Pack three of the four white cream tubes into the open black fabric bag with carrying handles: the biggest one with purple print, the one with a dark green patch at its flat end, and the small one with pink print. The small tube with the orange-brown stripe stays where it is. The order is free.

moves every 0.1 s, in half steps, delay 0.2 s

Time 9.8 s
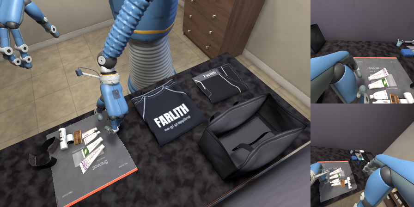C556 R379603391500600500469500405154t526483696i537667699m507668700r478668694e346503521 L423687348450585481437480575018t529456676i531394678m511430620r482435606e503552437

R503546503e502562484 L501544504e499570496
R501548502e501568484 L501548502e499572498
R501538502e500558485 L501538502e497562497
L503520503
hold
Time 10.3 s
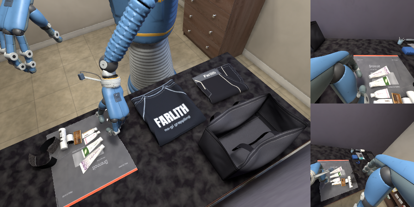C556 R379610391500600500469500405154t526483696i537667699m507668700r478668694e346509521 L423694349451585481437480575018t529456676i531394678m511430620r482435606e504560437

hold
R503498503
L501500502
hold
hold
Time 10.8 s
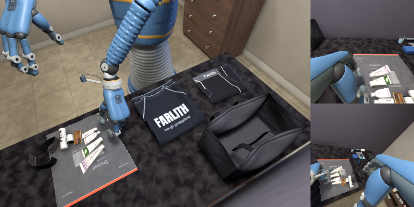C556 R379613391500600500469500405154t526483696i537667699m507668700r478668694e345512521 L424697349450585481437480575018t529456676i531394678m511430620r482435606e504562437

L493506496t500496500i500505500
L485518487
L471534477t500496500
L465544471t500501499
L463544471t501497498i501505498m500500497r500500497
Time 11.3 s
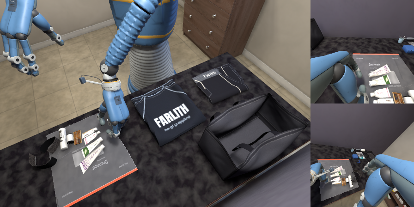C556 R379613391500600500469500405154t526483696i537667699m507668700r478668694e346512521 L422698348450585482437480575013t529453676i531397679m511430620r482435606e503565437

L468542472t500501500i500501500m499500500r500501500
L476536481t500496499i501505498m500500498r500500498
L485530487t500500501i500498501m500500502r500500502
L491522493
L495516496t500501501
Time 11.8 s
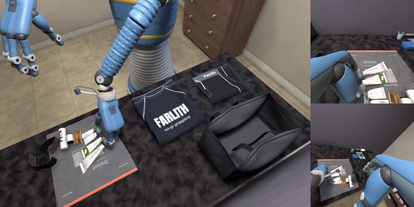C556 R379613391500600500469500405154t526483696i537667699m507668700r478668694e346512521 L415708341451585483437479575010t530451675i532401678m510430618r482436605e496580437

hold
hold
hold
hold
Lt500494500i500505500
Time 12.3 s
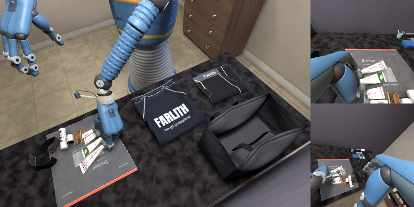C556 R379613391500600500469500405154t526483696i537667699m507668700r478668694e346512521 L413712340451585482437480575010t530451676i532399678m511430620r481435607e494585438

hold
Li500505500
Lt500502500i500501500
Lt500501499i501502499m500500499r500500499
Lt500497498i501505498m500500495r500500495
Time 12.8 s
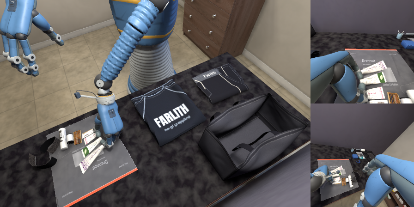C556 R379613391500600500469500405154t526483696i537667699m507668700r478668694e346512521 L413712340450585481437480575003t530446676i532403679m511430620r481435607e494585438

Lt500494498i501507497m500501495
Lm500501495r500500495
L501492502t501494498m500500495r500500495
L501484502t500497499i500503499m500500495
L500470500t501497499m500500495r500499496
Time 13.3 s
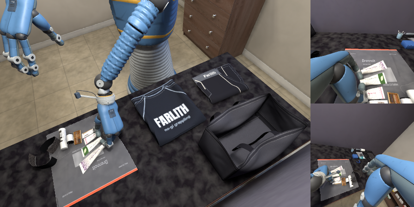C556 R379613391500600500469500405154t526483696i537667699m507668700r478668694e346512521 L413712340450585481437480575002t529446676i533405678m511431614r482435601e494585438

L496454499m500500495r500499496
L493438496m500500495r500499496
L486422490m500499496r500499496
L485406485t501496499i501504499m500499497r500498497
L487392482t500496499m500498497
